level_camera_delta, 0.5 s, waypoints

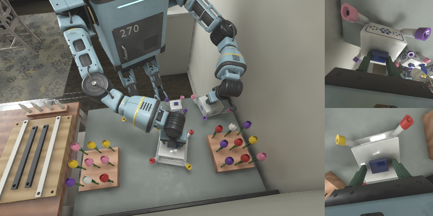R 26 728 253, -1 100 1, 99 1 -16, 73. L 246 713 488, -11 93 35, -95 1 -31, 41. Base. Camera 853, -3 85 53, 100 3 0

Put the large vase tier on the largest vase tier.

R471450532501497500504 L429442433500478500460 B500500500
